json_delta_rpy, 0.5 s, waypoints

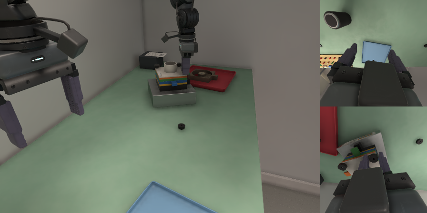R 309 -241 151, 0 0 -100, -55 83 0, 32. L 251 390 269, 0 0 -100, 0 -100 0, 94. Base. Camera -56 527 453, 47 -73 -50, -84 -54 -2

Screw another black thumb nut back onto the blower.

{"right": {"position": {"x": 0.1, "y": 0.2, "z": -0.4}, "rotation": {"roll": -0.1, "pitch": 0.1, "yaw": 64.1}}, "left": {"position": {"x": 0.0, "y": 0.0, "z": -0.3}}, "base": {"forward": 0.1, "left": -0.1, "turn_left": 0.0}}
